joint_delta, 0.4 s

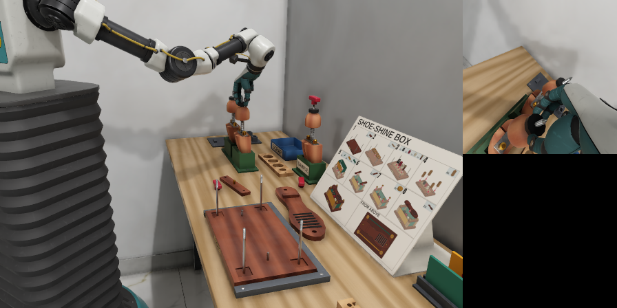R joints 51 28 55 54 -97 -69, 574 -388 259, 0 -1 -100, 50 87 -1, 28, tips 15 27 124, 24 71 125, 6 69 125, -10 40 65, -21 39 59. Torso joints 453. Base. Camera -636 -1089 536, 80 50 -33, 53 -85 -1

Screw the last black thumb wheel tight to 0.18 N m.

R357517724439619850484t502517494i499489498m500491498r500500496l501500497 B500500500
